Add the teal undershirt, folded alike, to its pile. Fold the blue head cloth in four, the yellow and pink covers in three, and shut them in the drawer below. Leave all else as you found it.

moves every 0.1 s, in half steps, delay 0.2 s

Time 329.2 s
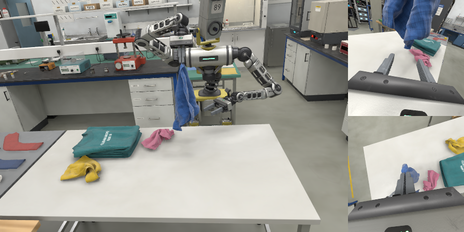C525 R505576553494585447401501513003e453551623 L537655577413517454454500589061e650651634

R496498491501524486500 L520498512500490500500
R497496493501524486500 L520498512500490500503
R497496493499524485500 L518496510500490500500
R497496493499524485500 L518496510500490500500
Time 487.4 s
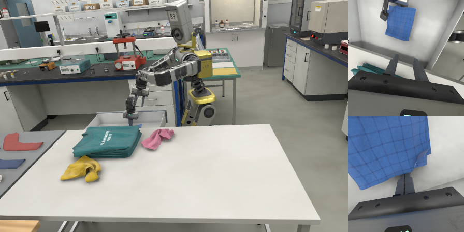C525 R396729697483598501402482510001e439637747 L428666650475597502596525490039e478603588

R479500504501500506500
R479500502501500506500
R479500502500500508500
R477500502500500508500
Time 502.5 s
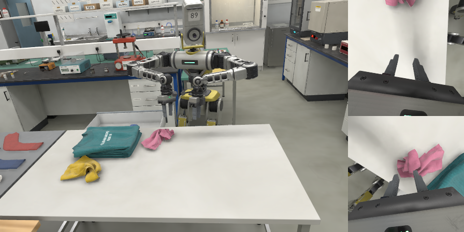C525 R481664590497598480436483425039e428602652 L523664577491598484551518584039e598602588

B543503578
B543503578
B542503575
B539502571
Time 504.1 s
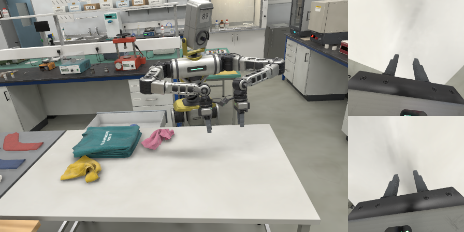C525 R535664536508598481483483403039e460602559 L577664547500598482500518598039e638602596

R458490496500514498500
R430484494503524496500
R410482493503530494500
R402482491503532494500
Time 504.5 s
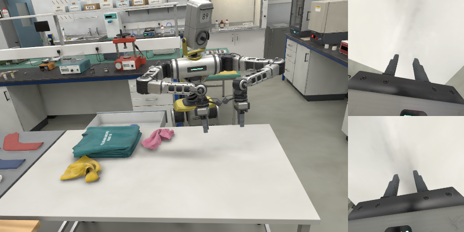C525 R529662536508598481476483404039e456602560 L578664547500598482500518598039e638602596

R404482490505532495500e420492535
R406484490505532495500e430490537
R409486488503534494500e428492543
R411486489503534494500
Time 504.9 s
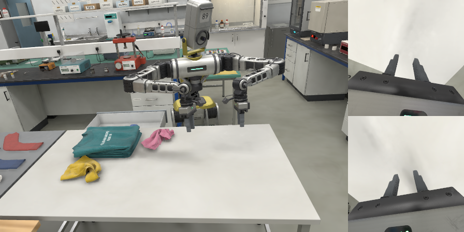C525 R508658534508598482453488412039e438601566 L578664547500598482500518598039e638602596

R412486489505532495500
R413488487505532495500
R415492486503532496500
R417494486503532496500
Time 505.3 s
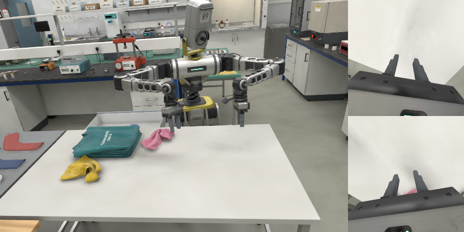C525 R489655531508598483433493426039e424600576 L578664547500598482500518598039e638603596

R421494487503534494500
R423496485505534495500
R425498485503532494500e475498532
R426498484503532496500e478496530
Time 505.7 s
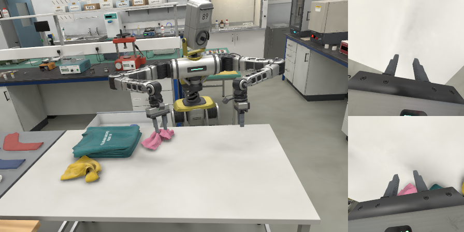C525 R471654528507598483416497445039e414601585 L578664547500598482500518598039e638603596

R428498484500534498500e483498525
R430502482500534500500
R430502480498534500500
R430504480498534502500
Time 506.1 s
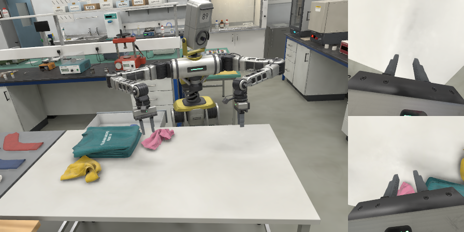C525 R455654525506598483405500467039e410601591 L578664547500598482500518598039e638603596

R432504481500534502500
R434506481500534500500
R434506481498534500500
R436508482498536502500
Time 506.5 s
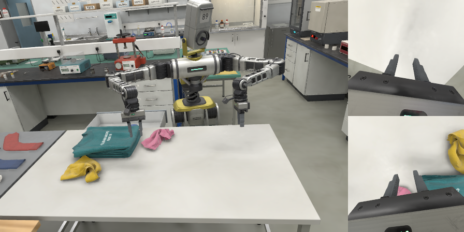C525 R440654521501598482400500492039e407602595 L578664547500598482500518598039e638603596

R439510480498536502500
R439512478500534500500
R441512478500534500500e508494491
R443514479498534502500
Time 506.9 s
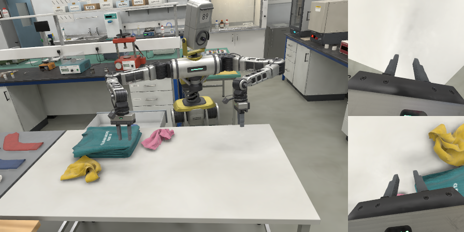C525 R425657516496598482402500522039e407603595 L578664547500598482500518598039e638603596

R445512479498534502500
R445516479498534500500
R450516476498534500500
R455518479500530502500
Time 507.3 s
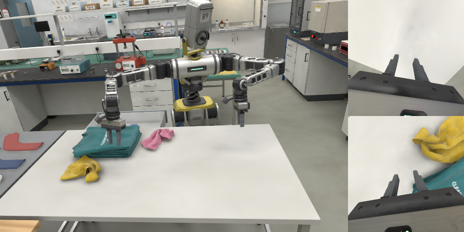C525 R414659512491598482410500543039e408602593 L578664547500598482500518598039e638602596

R463514483500526502500
R472512486498520500500
R482508490498514500500
R491504496500508502500
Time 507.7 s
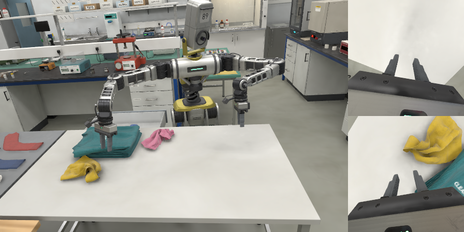C525 R405663508487598484421500562039e411604589 L578664547500598482500518598039e638602596

hold
R500500500500500500500
hold
hold
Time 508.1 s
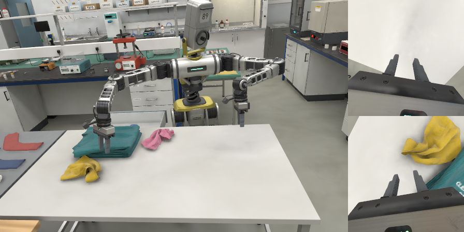C525 R403664507486598484424500565039e412604587 L578664547500598482500518598039e638602596

R499502496498506498503
R497504493494512497500
R494508489491520494500
R492510486487526491500
